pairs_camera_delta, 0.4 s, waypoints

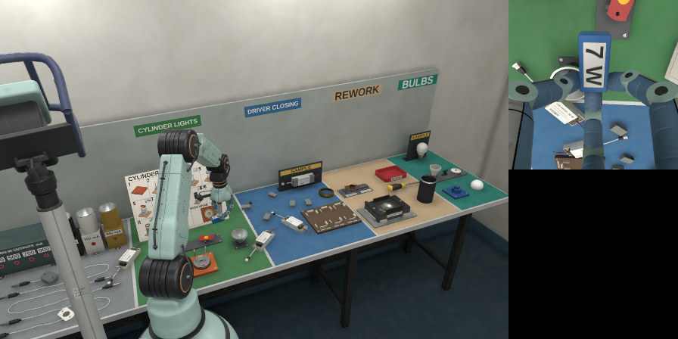R -130 193 1576, 6 87 49, 14 -49 86, 13, tips 0 -21 146, 18 11 146, -2 1 144. Base. Camera 1082, -5 -87 -49

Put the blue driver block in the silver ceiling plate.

position x=-58 y=+32 z=-61 rotation rx=-3.2 ry=-44.6 rz=-24.2 grip=-13 thumb thumb_x=+0 thumb_y=+16 thumb_z=-8 index index_x=-18 index_y=-15 index_z=-12 middle middle_x=+13 middle_y=-7 middle_z=-9 | base forward=+0 left=+0 turn_left=+0.0
